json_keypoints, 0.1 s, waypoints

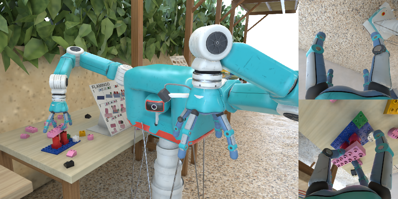R 417 -326 99, 10 4 -99, -39 92 0, 25, tips 0 -19 122, 77 0 121, 0 20 122, -81 0 120. L 404 432 273, 0 0 -100, 0 -100 0, 126, tips 0 73 123, 73 0 123, 0 -73 123, -73 0 123. Base. Camera 811 675 482, -68 -69 -24, -71 70 1
{"right": {"points": [405.4, -331.4, 218.2, 425.9, -347.2, 98.8, 408.3, -305.5, 98.9], "thumb": [0.0, -18.9, 122.3], "index": [77.0, 0.0, 120.6], "middle": [0.0, 19.7, 122.4], "ring": [-80.6, 0.0, 119.9]}, "left": {"points": [404.1, 431.5, 393.4, 403.5, 358.5, 273.4, 403.7, 504.6, 273.4], "thumb": [0.0, 72.7, 123.1], "index": [72.8, 0.0, 123.1], "middle": [0.0, -72.8, 123.1], "ring": [-72.8, 0.0, 123.1]}, "base": [0.0, 0.0, 0.000]}

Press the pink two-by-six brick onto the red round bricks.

{"right": {"points": [388.2, -340.1, 213.0, 421.5, -341.7, 96.7, 409.3, -313.5, 96.9], "thumb": [0.0, 4.5, 107.5], "index": [76.9, 0.0, 120.9], "middle": [0.0, -13.7, 98.8], "ring": [-79.6, 0.0, 119.9]}, "left": {"points": [403.1, 432.2, 393.9, 403.1, 359.1, 273.9, 403.1, 505.2, 273.8]}, "base": [0.2, 0.0, 0.000]}
